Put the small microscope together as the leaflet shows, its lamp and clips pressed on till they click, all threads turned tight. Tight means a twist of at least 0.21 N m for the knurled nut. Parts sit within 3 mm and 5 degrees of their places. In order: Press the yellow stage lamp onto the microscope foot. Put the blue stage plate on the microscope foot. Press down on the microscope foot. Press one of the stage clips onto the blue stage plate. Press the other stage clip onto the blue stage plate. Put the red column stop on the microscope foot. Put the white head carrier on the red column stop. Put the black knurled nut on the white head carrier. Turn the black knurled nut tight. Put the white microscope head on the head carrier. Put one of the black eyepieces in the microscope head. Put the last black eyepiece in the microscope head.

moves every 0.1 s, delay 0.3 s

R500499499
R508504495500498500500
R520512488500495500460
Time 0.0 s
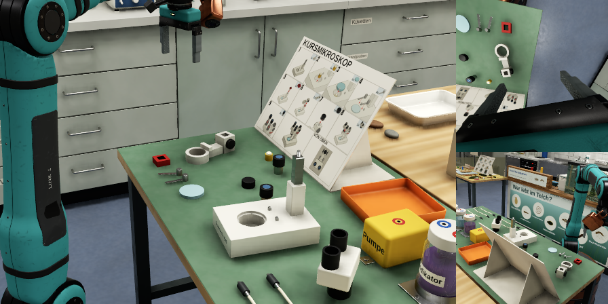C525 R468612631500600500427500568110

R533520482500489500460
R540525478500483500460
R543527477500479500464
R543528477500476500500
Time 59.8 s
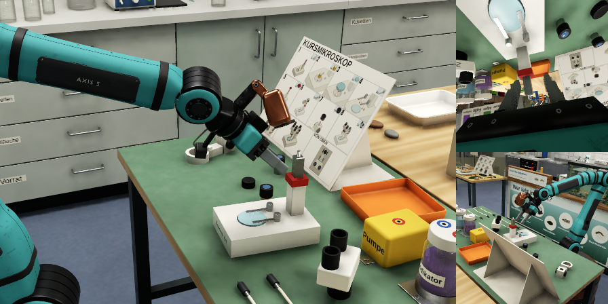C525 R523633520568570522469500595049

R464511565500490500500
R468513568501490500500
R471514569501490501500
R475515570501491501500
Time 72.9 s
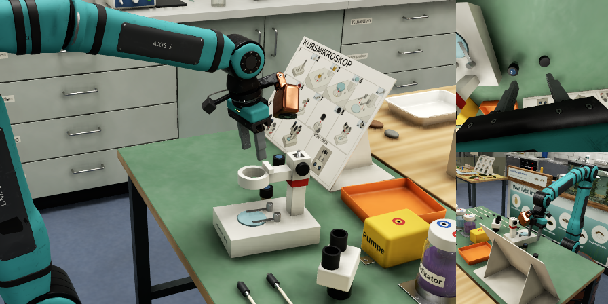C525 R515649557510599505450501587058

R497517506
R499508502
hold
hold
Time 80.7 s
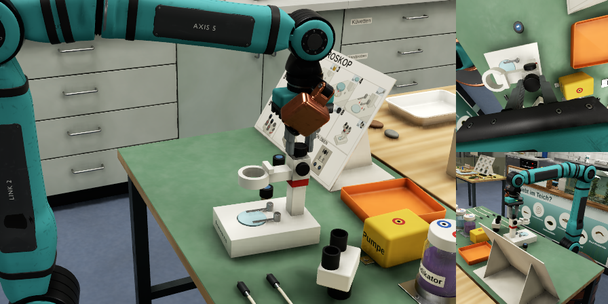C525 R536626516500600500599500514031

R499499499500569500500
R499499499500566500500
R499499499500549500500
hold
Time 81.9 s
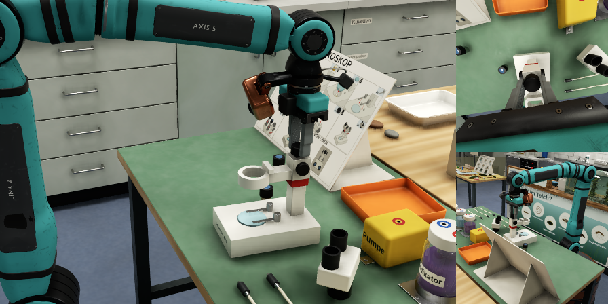C525 R536626516500600500542500409034

R499499501500487500500
R499499500500466500500
R499499500500445500500
R499498500500432500500
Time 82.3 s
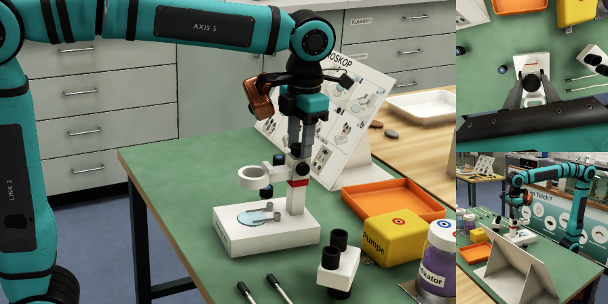C525 R536626515500600500544500410039

R499498500500426500500
R499498500500425500500
R498499500500425499500
R498499500500425499500
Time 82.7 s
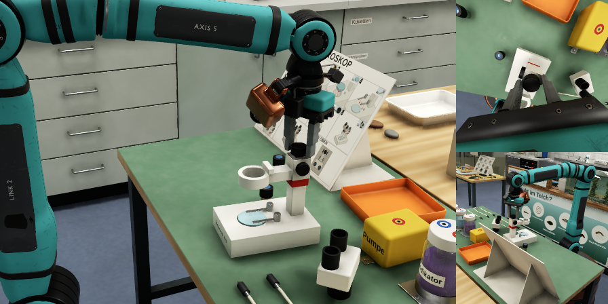C525 R536626515500600500589501455039

R498499500500425499500
R499499500500425499500
R499499500500425500500
R499499500500425500500
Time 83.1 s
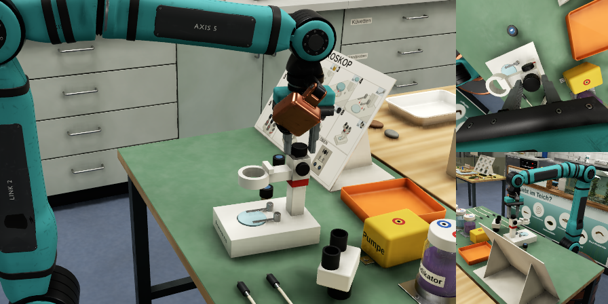C525 R536626516500600500594500534039

R498498500500424500500
R498498500500424499500
R498498500500425499500
R499499500500425499500
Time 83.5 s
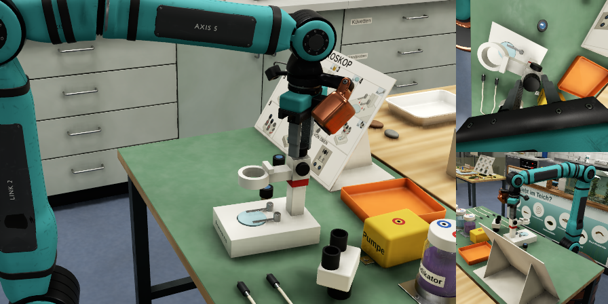C525 R536626516499600500539500592039

R499499500500425500500
R499499500500425500500
R499499499500425500500
R499499499501425500500
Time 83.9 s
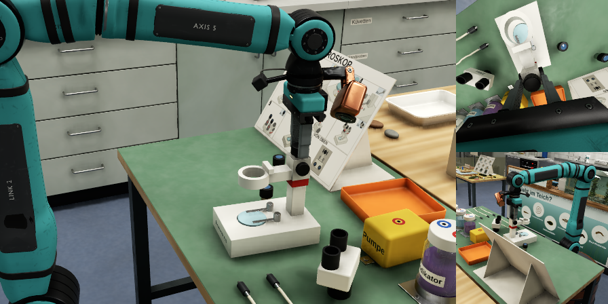C525 R536626516500600500460500591039

R499499499501425500500
R499499500500425500500
R499498500500425500500
R498498500500425500500
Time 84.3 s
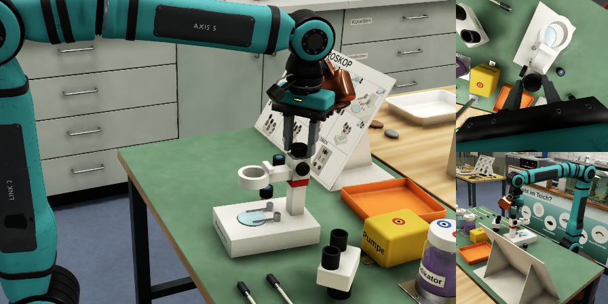C525 R536626515500600500406500533039

R498498500500424500500
R498499500500424500500
R499499500500425500500
R499499500500425500500
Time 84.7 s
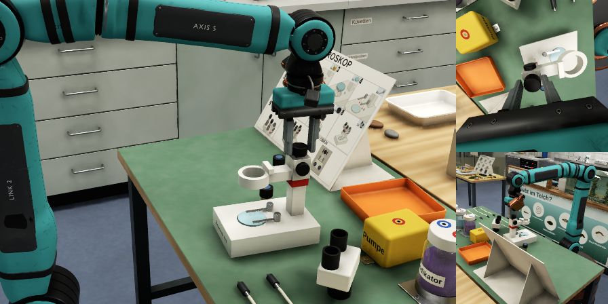C525 R536626515500600500411500454039

R499499500500437500500
R499499500499459500500
R499499500499480500500
hold
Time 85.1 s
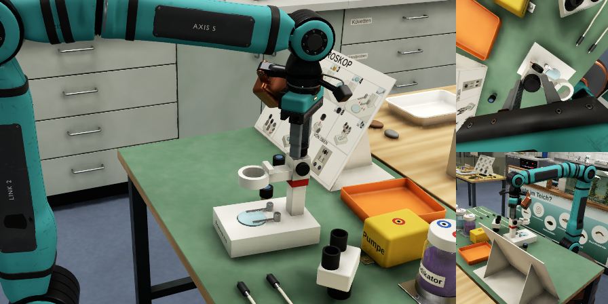C525 R536626516500600501472501404039

R499499500500498500461
hold
hold
hold
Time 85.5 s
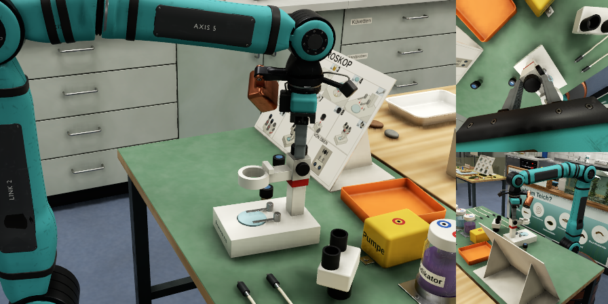C525 R536626516500600500489500401031

R498498500500513500500
R498499500500534500500
R498499500500555500500
R498499500500568500500
R499499500500573500500
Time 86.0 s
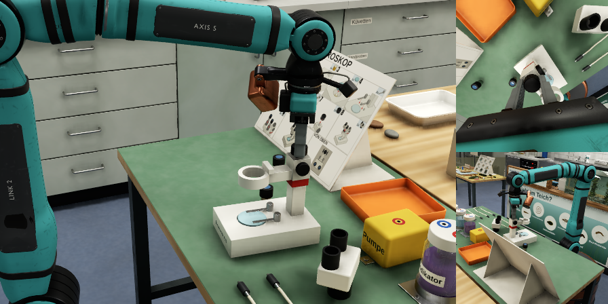C525 R536626516500600500478500402031

R499499500500575500500
R499499500500575500500
R499499500500576500500
R499499500500575500500
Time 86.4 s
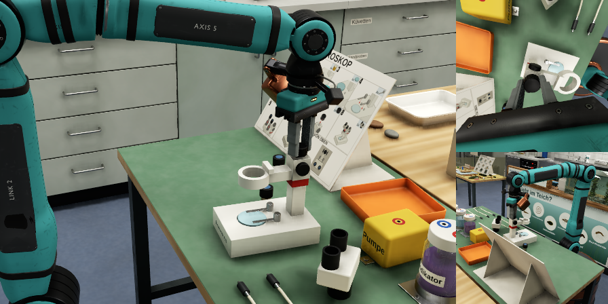C525 R536626515500600500417500444031

R499499500500575500500
R499499500500575499500
R500499500500576500500
R500499500500576500500
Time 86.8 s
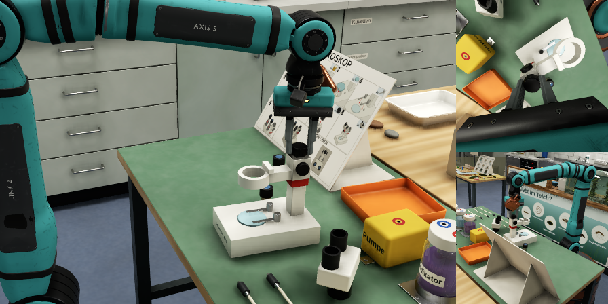C525 R536626515500600500402500522031

R500499500500576500500
R500499500500575500500
R500499500500575500500
R500499500500575500500
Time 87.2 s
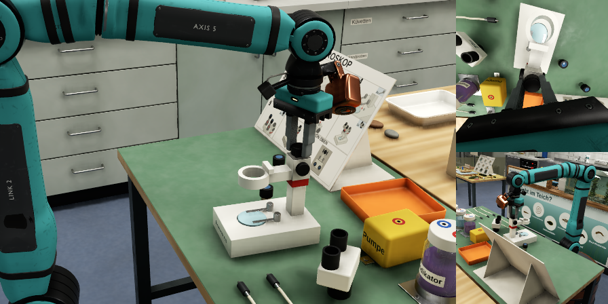C525 R535626516500600500450500587031

R500499500500575500500
R500499499500575500500
R500499499499575500500
R500499499499576500500
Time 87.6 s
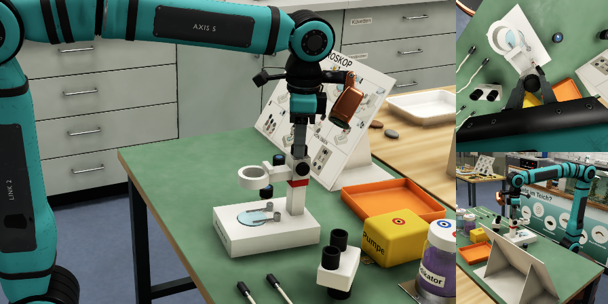C525 R535626516500600500519500598031

R500499499499576500500
R500499499500576500500
R500499499500575500500
R500499499500575500500
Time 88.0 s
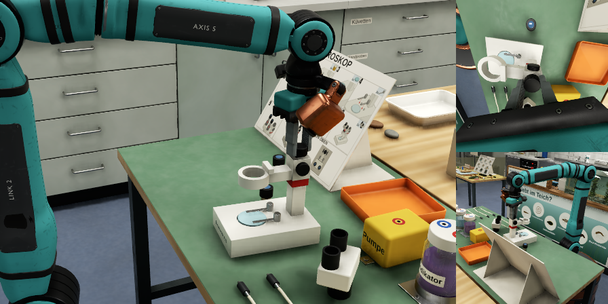C525 R536626516500600500590500544031

R499499499500575500500
R499499499500575500500
R499499499500575500500
R499499499500563500500
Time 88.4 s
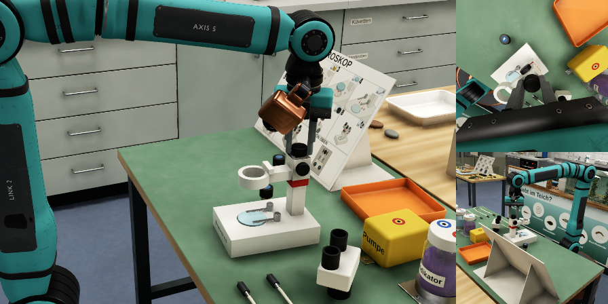C525 R536626516500600500594500465031

R499498499500542500500
hold
hold
hold
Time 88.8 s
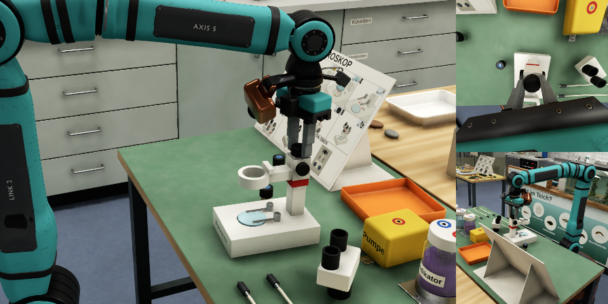C525 R536626516500600500548500412031

hold
R499498499500500500510
R498498499500500500509
hold
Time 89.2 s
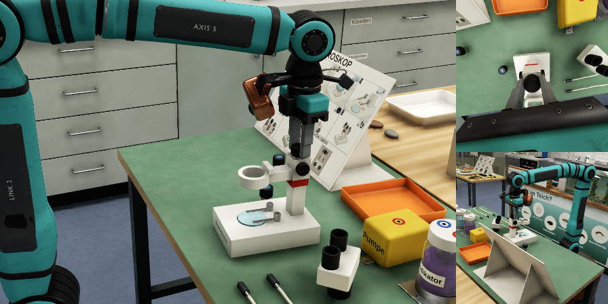C525 R536626516500600500542500409031

hold
R499499500500496500500
R499499500500477500500
R499499500500455500500
R499499500500437500500
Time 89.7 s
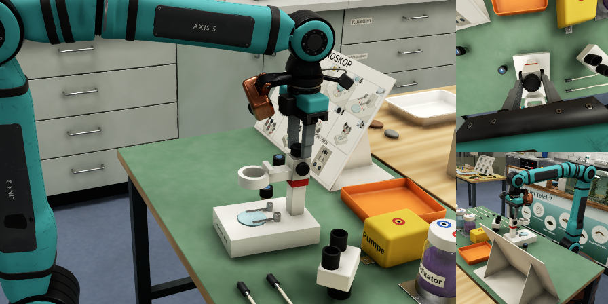C525 R536626515500600500542500409040

R499499500500428500500
R499499500500426500500
R499499500500425500500
R498499500500425499500
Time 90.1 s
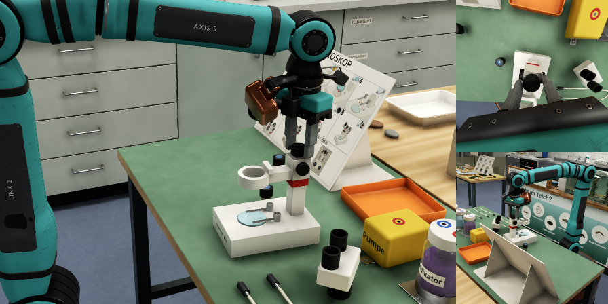C525 R536626516500600500578500437040

R498499500500425499500
R498498500500425499500
R499498500500424500500
R499499500500424500500
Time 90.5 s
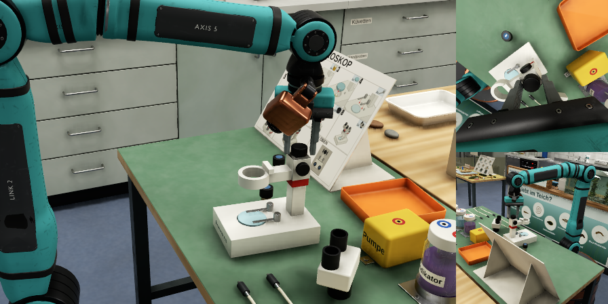C525 R536626516500600500599500514040

R499499500500424500500
R499499500500425499500
R498498500500425499500
R498498500500425499500
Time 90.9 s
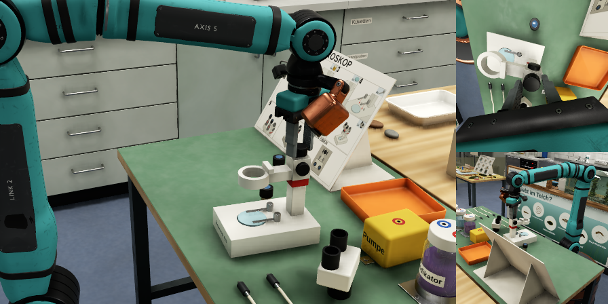C525 R536626516499600500557500582040

R498499500500425500500
R499499499500425500500
R499499499501425500500
R499499499501425500500
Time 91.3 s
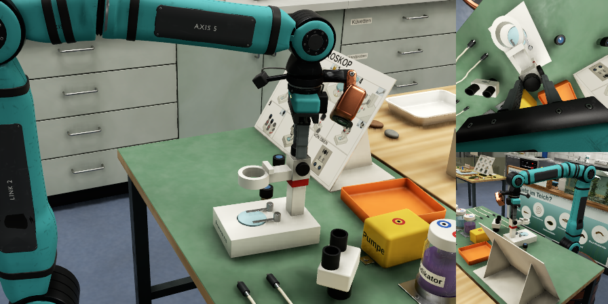C525 R536626516500600500479500598040

R499499500501425500500
R499499500500424500500
R499499500500424500500
R499498500500424500500
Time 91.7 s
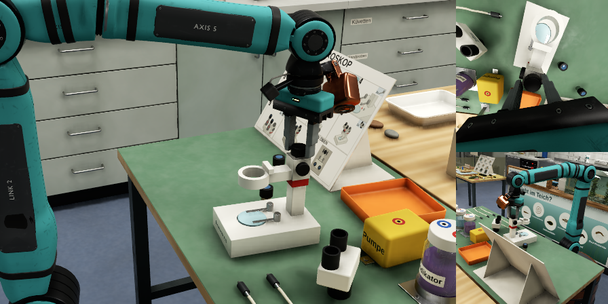C525 R536626515500600500414500552040

R498498500500425500500
R499498500500425500500
R498499500500425500500
R499499500500425500500
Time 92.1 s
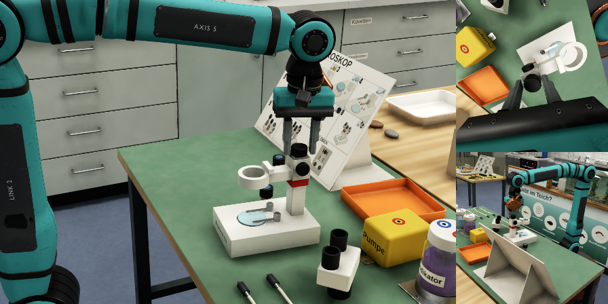C525 R536626516500600500404500472040

R499499500500429500500
R499499500500447500500
hold
hold
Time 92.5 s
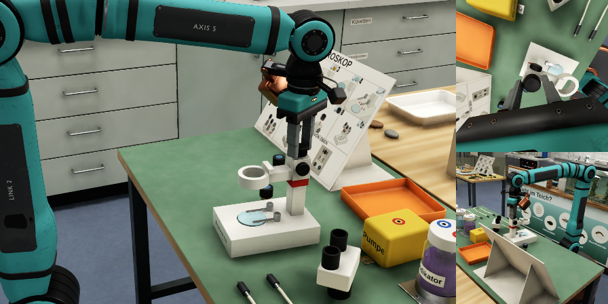C525 R536626516500600500455500411040

R499499500500497500461
hold
hold
hold
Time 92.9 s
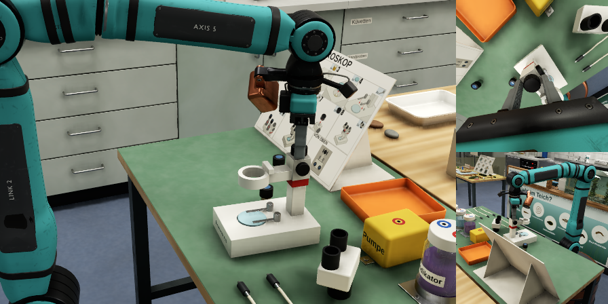C525 R536626516500600500489500401040

R498498500500504500500
R498498500500523500500
R498499500500545500500
R498499500500563500500
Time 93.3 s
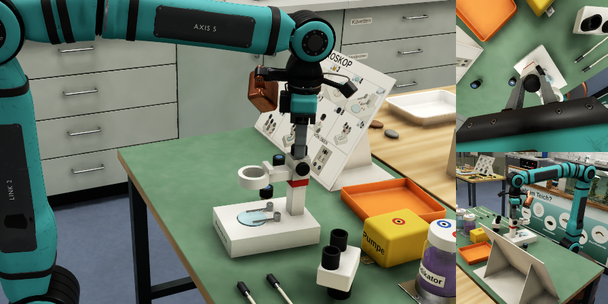C525 R536626516500600500489500401031

R499499500500571500500
R499499500500574500500
R499498500500575500500
R499499500500575500500
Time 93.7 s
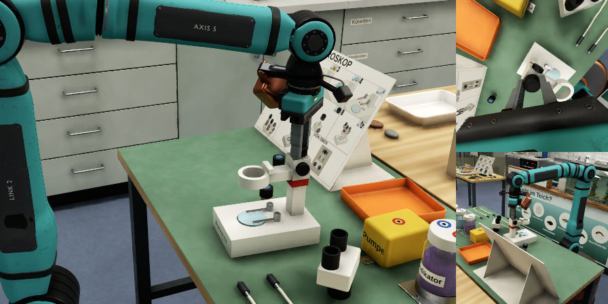C525 R536626516500600500438500422031

R499499500500575500500
R499499500500575500500
R499499500500576500500
R499499500500576500500
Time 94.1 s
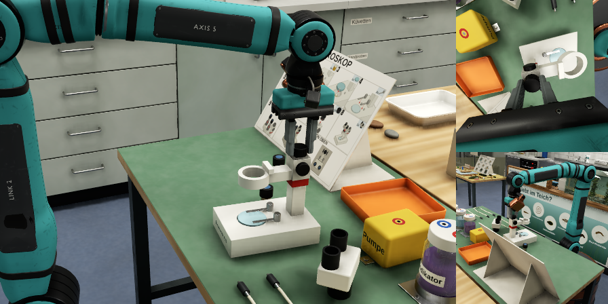C525 R536626515500600500400500491031

R500499500500576500500
R500499500500575500500
R500499500500575500500
R500499500500575500500
